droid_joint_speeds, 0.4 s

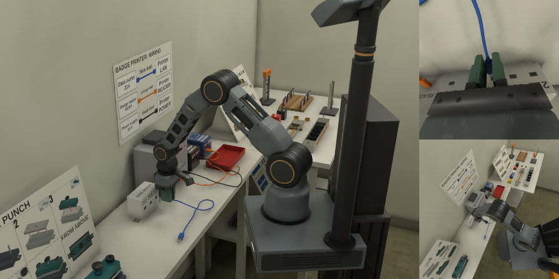R joints 34 43 105 0 33 -6, 433 -252 54, 0 0 -100, 47 88 0, 14. Torso joints 537. Base. Camera 390 1293 978, -6 -91 -41, -100 7 0

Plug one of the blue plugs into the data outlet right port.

[-0.01, 0.07, -0.13, 0.00, 0.06, 0.01, 1.00, 0.000, 0.000, 0.000, 0.000]
